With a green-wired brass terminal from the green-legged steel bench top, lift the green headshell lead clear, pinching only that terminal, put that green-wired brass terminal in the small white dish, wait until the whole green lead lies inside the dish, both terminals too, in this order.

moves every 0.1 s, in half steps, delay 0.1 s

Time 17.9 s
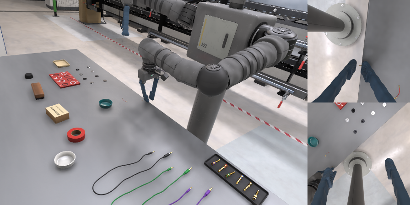C531 R471562508500600499484500599124e475522588 L511629465510599509424513436012e555562393

L503496503
L501492501500490497500
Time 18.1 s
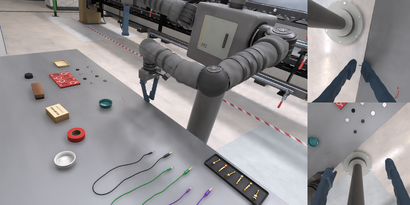C531 R471562508500600499484500599124e475522588 L511629466510599509426513434012e555563393

L504486501496464490500e500510506
L507484501493430482500
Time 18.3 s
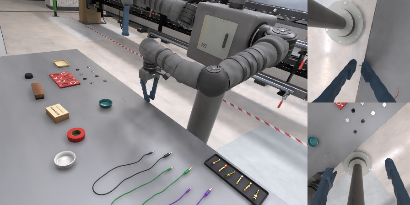C531 R471562508500600499484500599124e475522588 L512629466511599509429514431012e555563393

L508486503489396474500
L511490503486372469500
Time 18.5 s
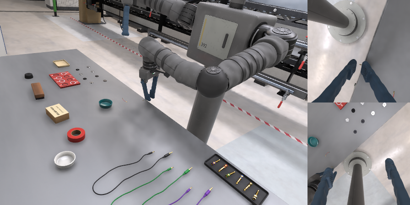C531 R471562508500600499484500599124e475522588 L512627466514598510448516416012e555565394

L510496504485358465500
L508500506483354463500e514558517
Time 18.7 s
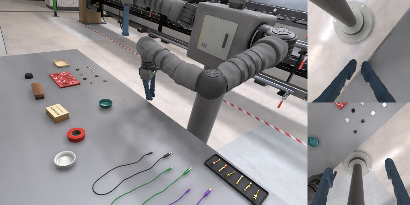C531 R471562508500600499484500599124e475522588 L513627466519597512482515403012e555568395

L506504506483360463500e517564517
L504508504485372467500
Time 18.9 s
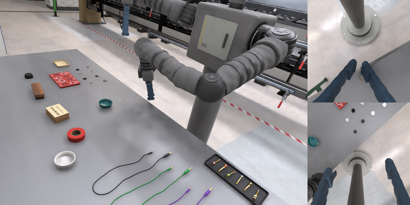C531 R471562508500600499484500599124e475522588 L514627467523596516521511403012e556573396

L500512503487398473500
L501516501492426480500
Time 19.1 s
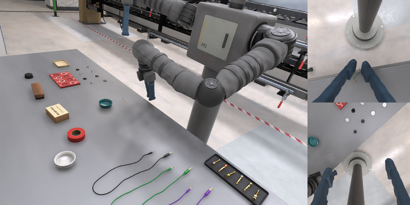C531 R471562508500600499484500599124e475522588 L514627467525595520551505414012e558577397

L500518500494456489500
L499518499
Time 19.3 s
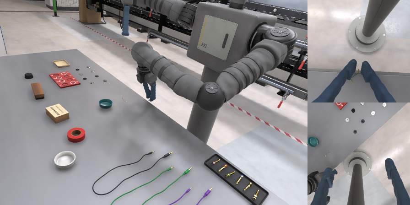C531 R471562508500600499484500599124e475522588 L514629467526594523564501423012e559580398

L499514499
hold
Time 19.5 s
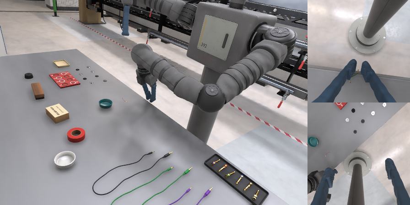C531 R471562508500600499484500599124e475522588 L514630467526594523566500425012e559581398

hold
hold
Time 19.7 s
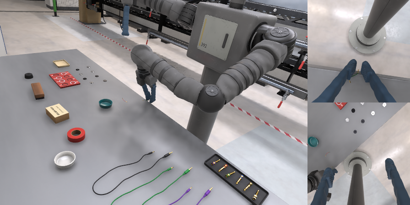C531 R471562508500600499484500599124e475522588 L514631467526594523566500425012e559581398

hold
L500500500500500500488
L499500499
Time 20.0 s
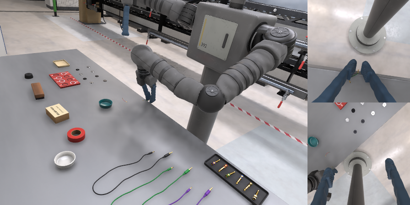C531 R471562508500600499484500599124e475522588 L514631467526594523566500425012e560581398

hold
hold
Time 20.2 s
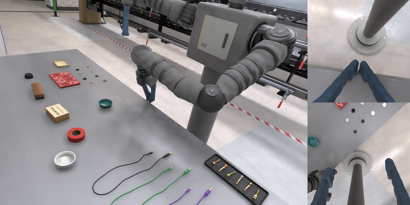C531 R471562508500600499484500599124e475522588 L514631467526594523566500425000e560581398

hold
hold
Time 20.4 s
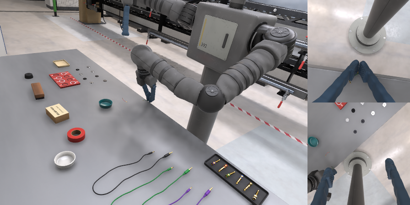C531 R471562508500600499484500599124e475522588 L514631467526594523566500425000e559581398

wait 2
L497494500
L497488500
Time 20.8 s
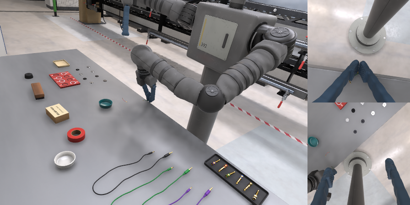C531 R471562508500600499484500599124e475522588 L514631467526594523566500425000e559581398

L496476496
L493464493500498500500
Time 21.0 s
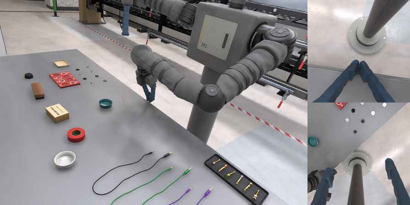C531 R471562508500600499484500599124e475522588 L513630467526594523567500425000e559580398

L486452483500490500500
L475446469500480500500
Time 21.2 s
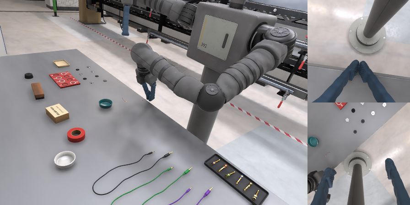C531 R471562508500600499484500599124e475522588 L513627466525594523567500426000e559578397

L462446450501462499500
L448450430501444499500e520478460
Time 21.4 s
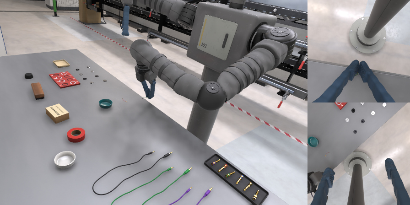C531 R471562508500600499484500599124e475522588 L511623464524594524571500429000e559576395

L434454411503426497500
L424460395504414499500
